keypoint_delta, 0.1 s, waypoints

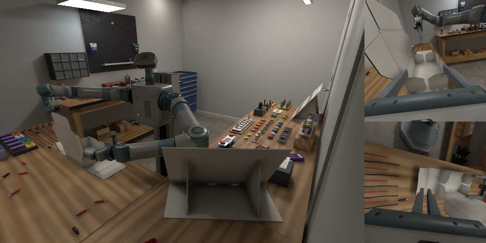R -744 456 1074, 36 89 -27, 71 -45 -53, 11. L -462 486 875, -77 24 59, 60 0 80, 118. Base. Camera 569, 0 36 93, 100 1 0

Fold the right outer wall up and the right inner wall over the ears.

R469588516528483481510490494 L499511500504506502498507496 B500500500
